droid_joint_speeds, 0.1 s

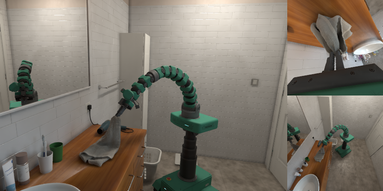R joints -20 13 13 17 -28 9 10, 814 62 413, 68 6 -73, -8 100 0, 6. Torso joints 270. Camera 1345 1153 799, -55 -81 -20, -83 55 3

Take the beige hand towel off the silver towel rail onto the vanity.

[0.18, -0.01, -0.07, 0.09, 0.08, 0.04, 0.03, 0.95, -0.001]
